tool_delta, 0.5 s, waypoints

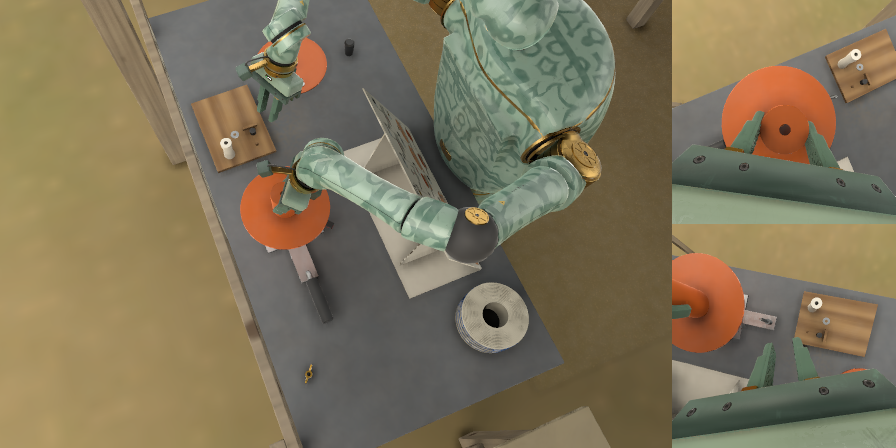R -130 1054 674, -25 93 -26, -73 -1 68, 25. L -90 1078 477, -40 91 9, 24 1 97, 54. Base. Camera 1276, 2 93 36, 100 -2 0

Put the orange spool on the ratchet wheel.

R500500500 L495501511500500500490 B500500500
